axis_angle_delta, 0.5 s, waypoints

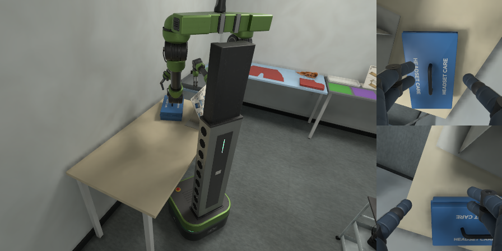R 640 -270 233, -1 0 -100, -90 43 1, 80, tips 0 -49 146, 12 48 147, -12 48 147. L 534 58 283, 0 0 -100, 58 82 0, 69, tips 0 43 146, 12 -43 147, -12 -43 147. Base. Camera -942 742 1014, 71 -43 -56, -49 -87 6

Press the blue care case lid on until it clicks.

done
